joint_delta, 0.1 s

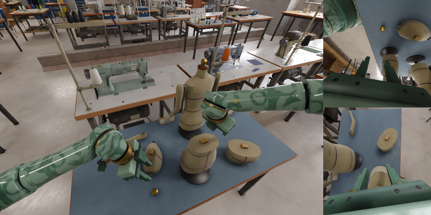R joints 97 35 -117 100 -144 97 96, 505 -256 306, 26 -38 -89, -82 -58 1, 50. L joints 43 35 -63 116 -142 89 129, 353 40 262, -1 -49 -87, 100 -3 1, 42. Torso joints 443. Base. Head -2 41. Camera 119 -3 768, 75 -2 -66, -3 -100 0

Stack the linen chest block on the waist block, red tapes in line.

R483581492493488389405503 B500500500
